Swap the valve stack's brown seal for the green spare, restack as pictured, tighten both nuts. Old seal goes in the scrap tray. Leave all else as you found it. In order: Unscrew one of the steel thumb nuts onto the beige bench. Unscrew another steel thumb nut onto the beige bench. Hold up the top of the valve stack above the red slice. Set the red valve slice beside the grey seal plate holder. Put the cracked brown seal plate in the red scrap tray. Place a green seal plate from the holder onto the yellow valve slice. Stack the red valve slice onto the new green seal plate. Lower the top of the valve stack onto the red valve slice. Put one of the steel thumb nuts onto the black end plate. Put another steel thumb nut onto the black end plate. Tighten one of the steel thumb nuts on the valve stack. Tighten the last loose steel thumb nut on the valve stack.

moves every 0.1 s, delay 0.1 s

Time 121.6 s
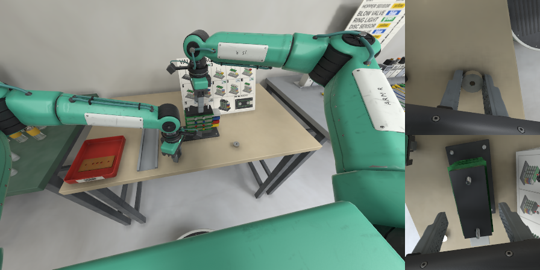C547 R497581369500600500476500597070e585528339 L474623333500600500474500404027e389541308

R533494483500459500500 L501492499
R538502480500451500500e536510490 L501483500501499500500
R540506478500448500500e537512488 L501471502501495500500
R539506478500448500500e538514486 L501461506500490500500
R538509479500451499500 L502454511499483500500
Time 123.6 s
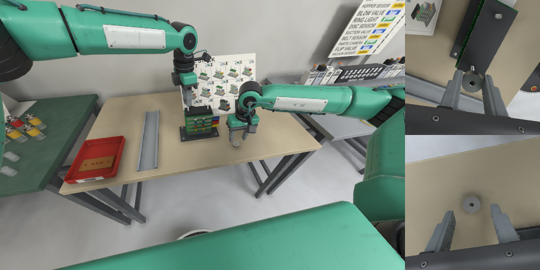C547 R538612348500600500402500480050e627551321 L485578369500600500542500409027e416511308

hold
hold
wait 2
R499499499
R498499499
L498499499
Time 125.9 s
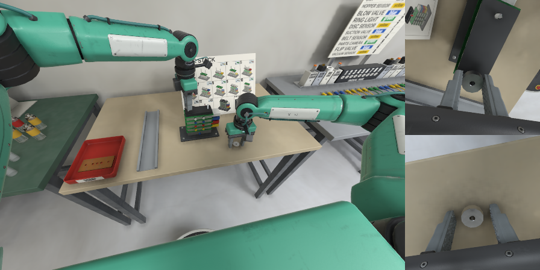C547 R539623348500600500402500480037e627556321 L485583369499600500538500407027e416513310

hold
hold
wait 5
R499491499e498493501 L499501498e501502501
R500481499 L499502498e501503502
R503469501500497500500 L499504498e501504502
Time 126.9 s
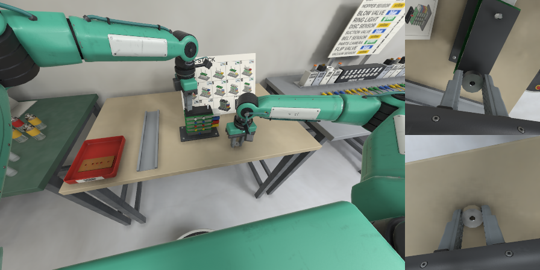C547 R539622348500600500402500480026e627555321 L485583369499600500538500407027e416513310

R508460502500493500500 L500505499e501506503
R515454504500489500500 L500505499e501506503
R520451506500486500500 L500503498500504499500e501503502
R523450507500484500500 L500501498500525499500
R524451508500484499500 L500500498500547500500
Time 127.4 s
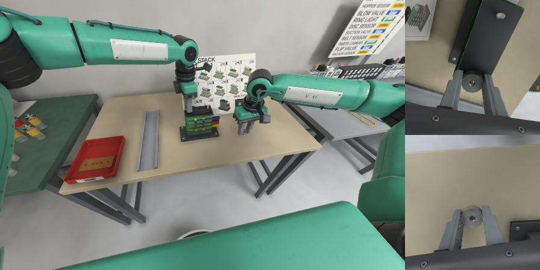C547 R545601350499600500406499466026e632547316 L485586369500600500536500407027e416514310

R521456507500485499500 L500500498499558500500e495517506
R517462506500488500500 L500500498499560500500
R512473503500492500500 L500500498499561499500e496517506
R507483502500495499500 L500500499499561499500
R503492500500497499500 L500500499499561500500e498515505
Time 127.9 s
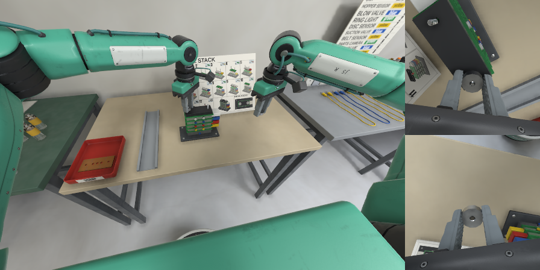C547 R555580354499600500417499444026e636542310 L485586369500600500442500419027e412521312

L500500499500561500500
L501500499500560500500e499513504
L501500499499560500500
L501500499499561500500e501512504
L501500499500561500500
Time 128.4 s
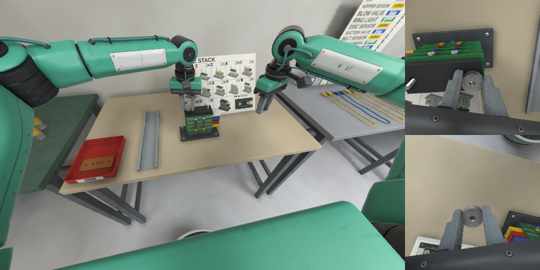C547 R556579354500600500419500442026e637542310 L485586369500600500401500516027e411528314

L502500499500560499500e500511503
L502500499500561499500
L502500499500562499500
L502500499500561499500e501510503
L502500499500561499500
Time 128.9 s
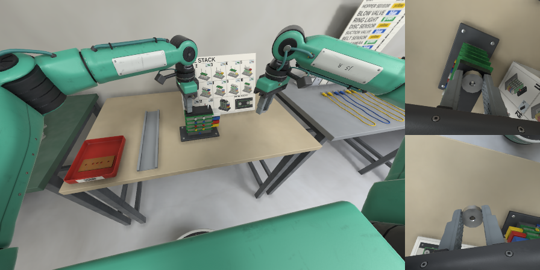C547 R556579354500600500419500442026e637542310 L485586369500600500470500595027e410533315

L502500498500561499500
L502500498500561499500e502508503
R499499499 L500500499500560500500
L501500499500560500500
L501500499500561500500e502508502
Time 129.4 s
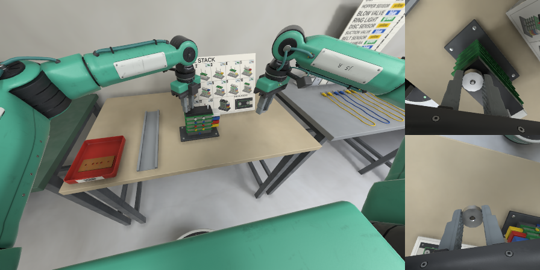C547 R556579355500600500419500442026e636542310 L485586369500600500572500569026e409537316

L501500500500561500500
L501500500500561500500e502506502
L501500500500560500500
L502500500500557500500
L502500500500536500500e502505501
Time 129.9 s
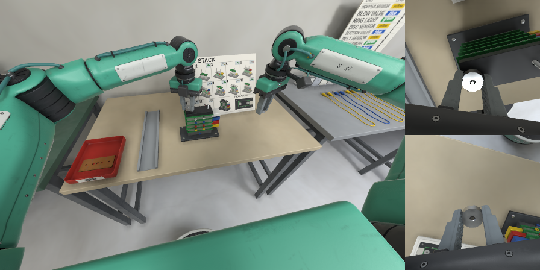C547 R556579355500600500419500442026e637542311 L485587369500600500594500467026e409540317

L502500500500514500500
hold
hold
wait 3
R501499500
hold
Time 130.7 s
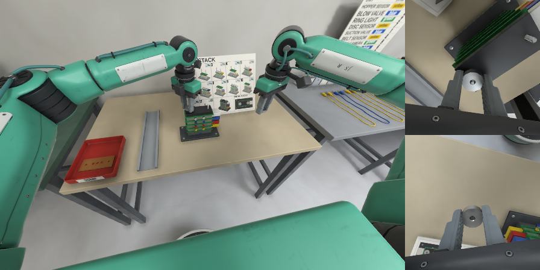C547 R556579355500600500419500442026e637542311 L485587369500600500579500439026e409541317

hold
hold
L502500500500501500513
hold
L501499499
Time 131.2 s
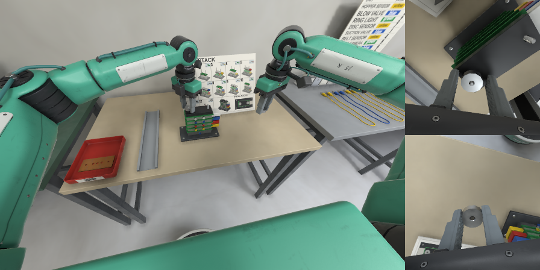C547 R557579355500600500419500442026e636542310 L485587370500600500579500438039e409541317

hold
L498498498501486499500
L499499498500463500500e502497500
L499500499500446500500
L500499499500440500500e502496500
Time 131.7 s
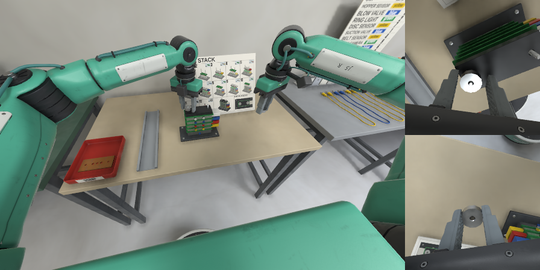C547 R556579355500600500419500442026e636542310 L485586369500600500595500469039e409540317

L499499499500439500500
L499499499501440500500e503493500
L499499498501440500500
L499498498500439500500e502493499
L499499499500440500500
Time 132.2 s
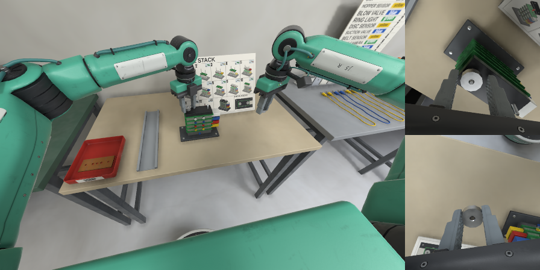C547 R556579355500600500419500442026e636542310 L485587369500600500569500572039e409537316

L499499499500439500500e502493499
L499499499500439500500
R499499498 L499499499500440500500e502493499
L499500498500440500500
L499499499501439500500e503492499
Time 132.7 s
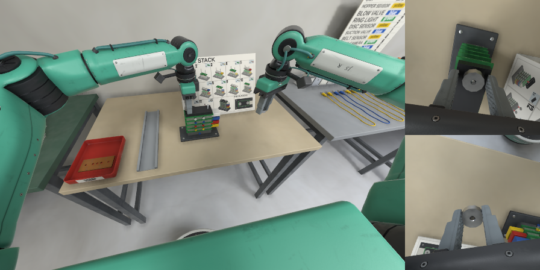C547 R556579355500600500419500442026e636542310 L485587369500600500465500594039e410533315

L500499499500440500500
L500499498500440500500e504491498
L499499499500439500500
L499498499501439500500e503490498
L498499499501440500500
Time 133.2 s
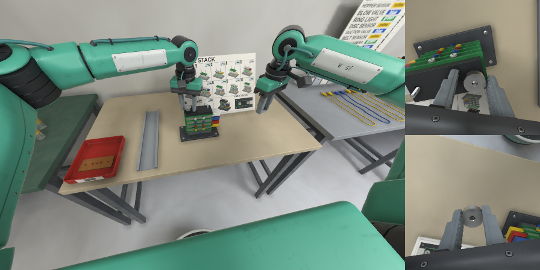C547 R556579355500600500419500442026e636542310 L485586369500600500400500510039e411528314

L499499498500439499500e504489498
L499500498500439499500
L499498499501440500500
L499499499500441500500e506489497
L499499499500441500500
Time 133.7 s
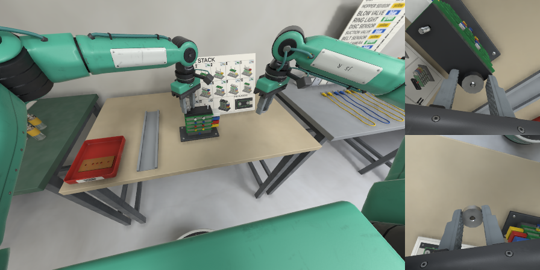C547 R556579355500600500419500442026e636542310 L485587369500600500447500415039e412523313

L500499499500450500500
L500499498501465500500e505493499
L499499499501481500461
L499498499500492500500
hold
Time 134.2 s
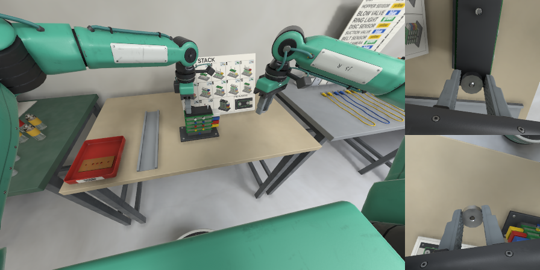C547 R556579355500600500419500442026e636542310 L485587370500600500512500401026e414517311

L499499498
L499499498500513500500
L499499498500535500500e498510503
L499499498500552500500
L499499499499557500500e497515505
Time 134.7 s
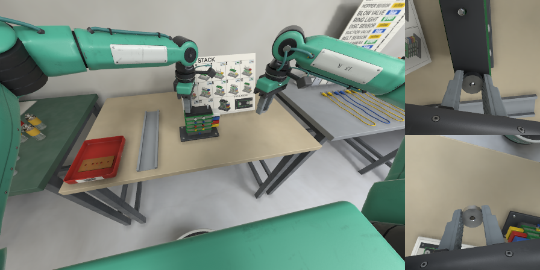C547 R556579355500600500419500442026e636541310 L485586369500600500479500402026e413518312

L499499499499557500500
L499499499499557500500e499513505
L500499500499558500500
L500499500500557500500e500512504
L500499500500557500500
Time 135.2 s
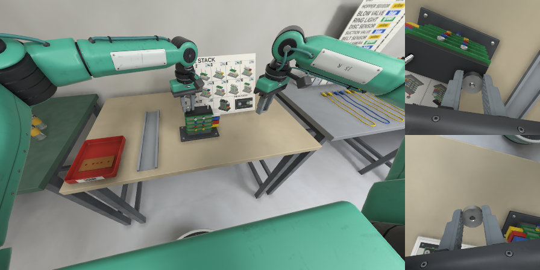C547 R556579355500600500419500442026e637542310 L485587369500600500404500471026e411525314

L501499500500557500500e500512504
L501499500500557500500
L502499500500557500500e501510503
L502499500500558500500
L502499500500558500500e504509504
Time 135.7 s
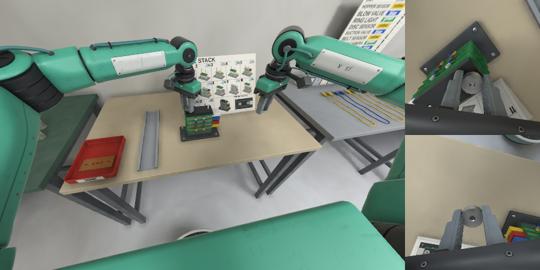C547 R557579355500600500419500442026e637542310 L485587369500600500427500568026e410531315

L503499500500557500500
L503499499500557500500e503508503
L503499499500557500500
L503499498499558500500e503509503
L503499498499558500500
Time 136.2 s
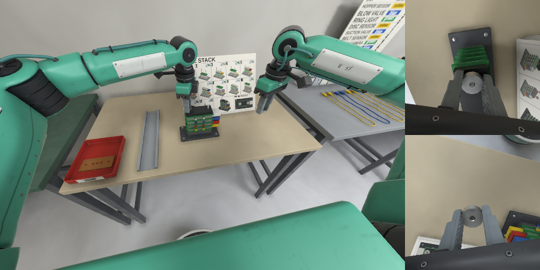C547 R557579355500600500419500442026e637542310 L485587369499600500523500597026e409535316

L503499498499558499500e502507502
L503499497499557499500
L503499497499557500500
L503499497499558500500e503507502
L503499497499557500500
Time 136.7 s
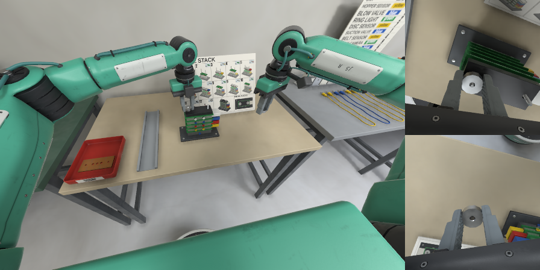C547 R557579354500600500419500442026e637542310 L485587370500600500596500528026e409539316

L502499496499558500500e503506502
L502499496499557500500e502505501
L501499496499545500500
L501499497499522500500
hold
